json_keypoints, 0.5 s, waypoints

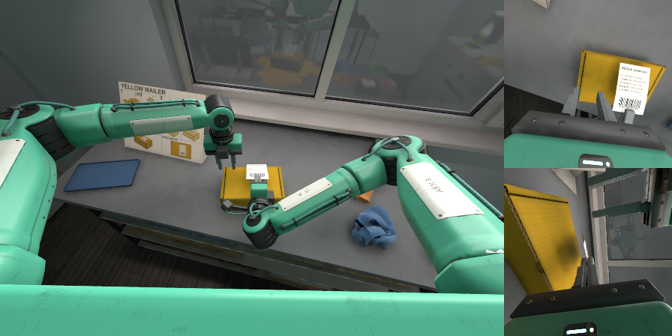R 517 -9 154, 95 2 -30, 30 1 95, 0. L 557 96 177, -2 -1 -100, 3 -100 1, 34. Base. Head 1 50. Camera 132 4 677, 64 1 -77, 2 -100 0
{"right": {"points": [402.3, -11.8, 190.6, 513.7, -9.5, 144.9, 519.8, -9.2, 164.1]}, "left": {"points": [559.3, 97.1, 297.4, 558.3, 68.7, 177.6, 556.6, 123.2, 177.1]}, "base": [0.0, 0.0, 0.000], "head": [0.017, 0.874]}

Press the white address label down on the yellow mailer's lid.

{"right": {"points": [390.7, -15.8, 140.5, 502.1, -13.4, 94.9, 508.2, -13.2, 114.2]}, "left": {"points": [598.4, 1.9, 252.1, 597.5, -26.1, 132.3, 595.8, 28.4, 132.0]}, "base": [-0.4, -0.3, 0.001]}
